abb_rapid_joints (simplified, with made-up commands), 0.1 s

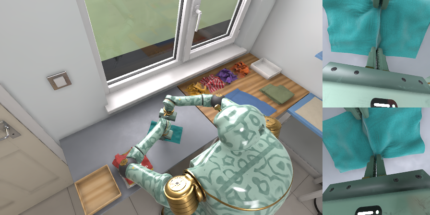R joints 77 13 -85 68 -129 94 75, 524 -35 15, -13 14 -98, 76 65 0, 4. L joints 63 23 -78 102 -158 100 169, 452 39 15, 11 -14 -98, -81 -59 -1, 5. Torso joints 276. Base. Camera 32 397 1049, 49 -37 -79, -56 -83 5
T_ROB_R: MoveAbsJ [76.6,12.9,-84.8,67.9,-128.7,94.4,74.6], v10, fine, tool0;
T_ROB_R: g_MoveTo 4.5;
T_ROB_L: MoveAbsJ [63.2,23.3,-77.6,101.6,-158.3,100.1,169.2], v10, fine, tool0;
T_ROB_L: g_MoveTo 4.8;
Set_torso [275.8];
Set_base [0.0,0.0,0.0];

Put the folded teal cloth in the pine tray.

T_ROB_R: MoveAbsJ [76.3,12.7,-84.8,67.3,-128.7,94.1,74.5], v30, fine, tool0;
T_ROB_R: g_MoveTo 0.0;
T_ROB_L: MoveAbsJ [62.9,23.1,-77.8,101.1,-158.4,99.8,169.1], v30, fine, tool0;
T_ROB_L: g_MoveTo 0.0;
Set_base [0.0,-0.1,0.0];
